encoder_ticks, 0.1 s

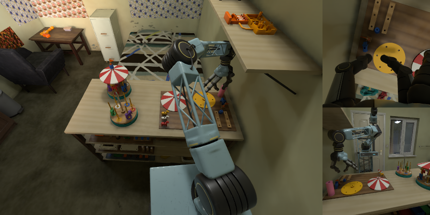R joints -15 68 -68 82 49 78 -151, 719 -298 178, -26 -7 -96, -11 99 -5, 22, tips 0 -24 176, 30 125 157, 0 22 178, -30 125 157. Torso joints 533. Camera 15 197 897, 61 -5 -79, -8 -100 0
1877,2827,1274,2978,2607,2933,332,22,0,-24,176,30,125,157,0,22,178,-30,125,157,533

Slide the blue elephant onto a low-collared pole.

1928,2860,1293,2943,2624,2909,316,23,0,-24,176,30,125,157,0,22,178,-30,125,157,534
